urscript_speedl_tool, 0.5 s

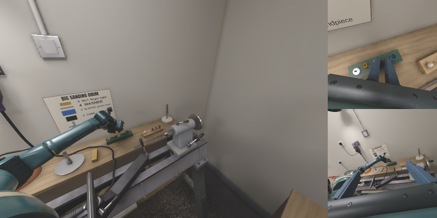R 246 -31 125, -74 20 64, 67 18 72, 110. L -293 426 584, -2 77 64, 100 1 1, 13. Base. Head 18 26. Camera 512, 0 43 90, 100 0 0

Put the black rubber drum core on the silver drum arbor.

speedl(in_tool([0.000, 0.000, 0.000, 0.00, 0.00, 0.00]), a=5) # right
rq_move(0) # right
speedl(in_tool([-0.066, -0.105, -0.052, 0.00, 0.00, 0.00]), a=5) # left
rq_move(255) # left
set_base([0.000, 0.000, 0.000])
set_head([0.00, 0.00])
